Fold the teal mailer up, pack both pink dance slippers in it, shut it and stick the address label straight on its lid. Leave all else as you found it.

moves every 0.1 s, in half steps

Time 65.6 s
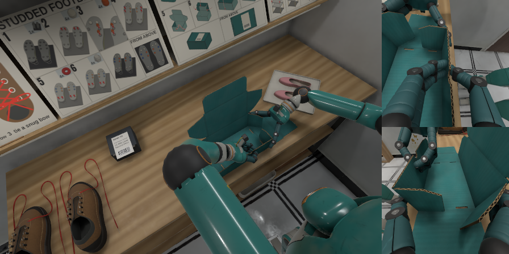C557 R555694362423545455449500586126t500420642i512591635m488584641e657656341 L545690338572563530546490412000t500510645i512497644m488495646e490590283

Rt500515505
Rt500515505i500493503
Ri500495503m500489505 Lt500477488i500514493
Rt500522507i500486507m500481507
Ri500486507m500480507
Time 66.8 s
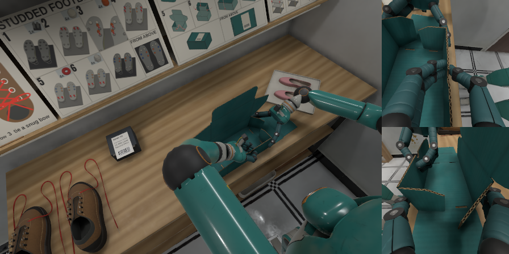C557 R555694362423545455450500586126t500425645i512576644m488576645e657656341 L545690338571564530546490412000t500510645i512495644m488494646e489590283

L504504493t500503500i500497500m500498500e489506494
L495486488502498505500t500504500i500497499m500497500e481486481
L484468478503496511500t500510500i500490500m500488499e470466466
L469450465505494516500t500517500i500482500m500483498
L458448451504494518500t500522500i500471500m500475498
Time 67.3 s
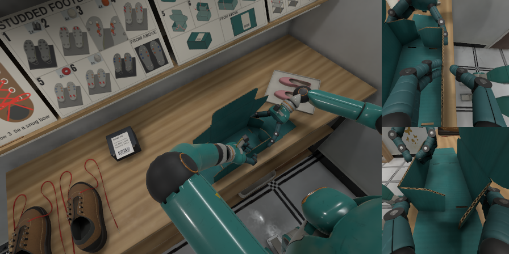C557 R554694362423545455449499586126t500426645i512575645m488575645e657656341 L541684334565569533549495413019t500520645i512483645m488483646e483583276

L456456438504496514500t500516500i500477500m500480500
L458472426i500489501m500489501
L457490418499500502500i500499501
Ri500489504m500482505 L455506422
L453524427
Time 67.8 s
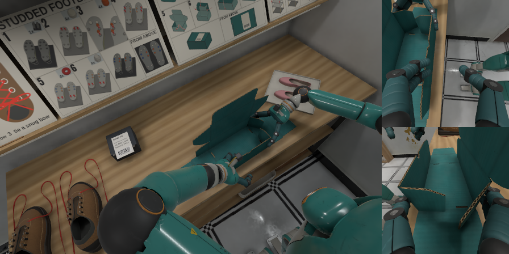C557 R554693362423545455449499586126t500427645i512575645m488575645e657656341 L530677315559572536552500414054t500536645i512464646m488464646e472574256

L450540433
L457540445e462534452
L467532460
L480518478500500500500
L492508494
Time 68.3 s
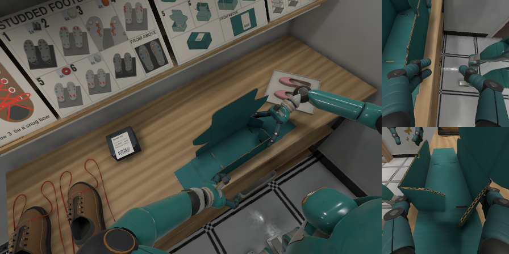C557 R554693362423545455449499586126t500426645i512575645m488575645e657656341 L518686300559572536552500414054t500536645i512465647m488465646e464580245

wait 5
L499502502
hold
Rt500521505i500488504m500483505
hold
hold
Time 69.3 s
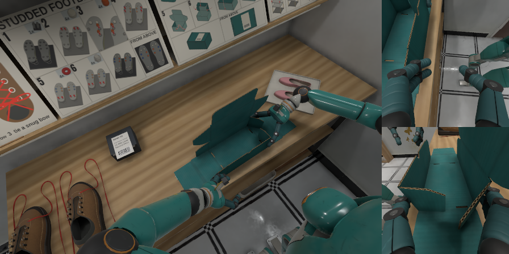C557 R554693362423545455449499586126t500427645i512575645m488575645e657656341 L518686300559572536551500414054t500536645i512465647m488465646e464581245

L491520504498500504500
L479538509494498508500
L466536525494498508500
L461526543497500505500e510512532
L470516561498500504500e511516535
